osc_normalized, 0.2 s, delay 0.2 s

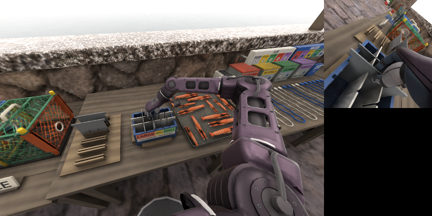R 457 -187 109, 1 6 -100, 26 96 6, 0, tips 12 37 104, 19 46 105, 5 45 105, -9 36 47, -18 35 43. Base. Head -31 44. Camera 122 -45 528, 62 -37 -69, -51 -86 0

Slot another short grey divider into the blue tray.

[0.000, 0.000, -0.028, -0.004, -0.007, 0.015, 1.00, -0.034, -0.169, 0.138, 0.017, 0.090, 0.060, 0.011, 0.088, 0.064, 0.000, 0.000, 0.000, 0.000, 0.000, 0.000, 0.000, 0.000, 0.000, 0.000, 0.000]
